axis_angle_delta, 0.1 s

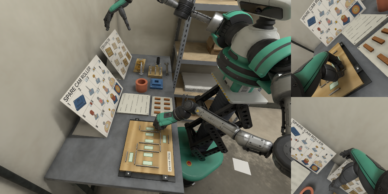R 655 -159 432, -3 1 -100, 100 0 -3, 96, tips 15 -12 123, 21 106 124, 4 106 125, -13 107 122, -28 104 102. L 408 199 40, 7 4 -100, -99 13 -6, 6, tips 16 -36 125, 24 -58 125, 7 -57 125, -10 -42 57, -22 -41 52. Base. Camera 506 624 657, -1 -73 -68, -100 -1 3

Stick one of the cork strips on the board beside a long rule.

right position: 0.0 0.0 0.0
left position: 0.0 -0.2 1.6; gripper: 1.2; thumb: 0.0 0.3 0.0; index: 0.0 -0.3 0.0; middle: 0.0 -0.3 0.0; ring: 0.1 0.3 0.4; little: 0.0 0.2 0.6
base: 0.0 0.0 0.0
